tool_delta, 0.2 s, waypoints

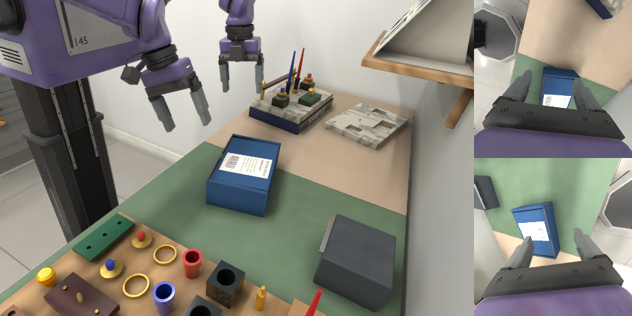R -84 290 548, 36 93 -9, -90 37 23, 80. L 36 275 736, 13 99 -4, 96 -14 -25, 80. Base. Camera 466, 4 57 82, 100 -8 0

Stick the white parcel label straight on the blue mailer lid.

done
